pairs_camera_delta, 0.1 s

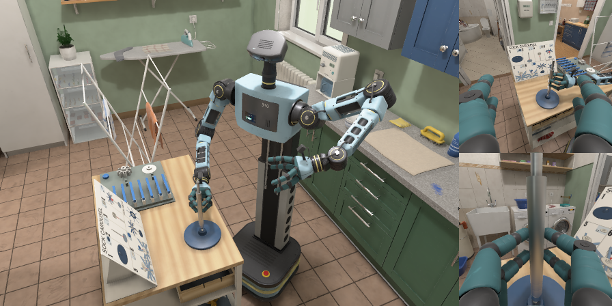R -123 227 1396, 2 57 -82, -100 2 -2, 15, tips 19 -14 131, 19 17 131, -19 17 131, -19 -14 130. L 159 75 1175, -95 25 19, 1 -57 82, 112, tips 19 66 131, 19 -66 131, -19 -66 131, -19 66 131. Base. Camera 1155, -1 -82 -57

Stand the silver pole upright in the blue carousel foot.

R: position x=+2 y=+6 z=+3 rotation rx=-0.6 ry=+0.0 rz=-0.1 grip=-15 thumb thumb_x=+0 thumb_y=+21 thumb_z=-10 index index_x=+0 index_y=-35 index_z=-21 middle middle_x=+0 middle_y=-34 middle_z=-20 ring ring_x=+0 ring_y=+31 ring_z=-18 | L: position x=+0 y=+0 z=+0
